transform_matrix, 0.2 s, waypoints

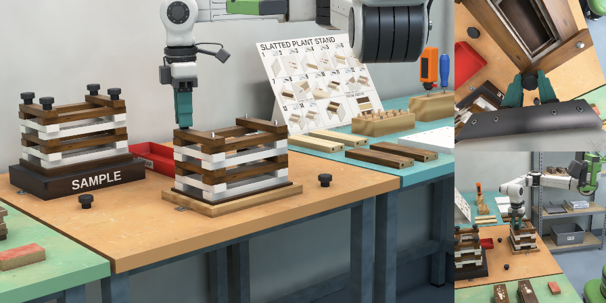R 809 121 976, 0 0 -100, -95 32 0, 30. Base. Camera -577 856 1280, 83 -50 -23, -52 -85 -3
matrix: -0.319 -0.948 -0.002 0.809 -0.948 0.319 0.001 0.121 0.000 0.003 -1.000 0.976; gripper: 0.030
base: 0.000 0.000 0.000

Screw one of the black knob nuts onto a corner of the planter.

matrix: -0.325 -0.946 -0.002 0.809 -0.946 0.325 0.001 0.121 0.000 0.003 -1.000 0.977; gripper: 0.045
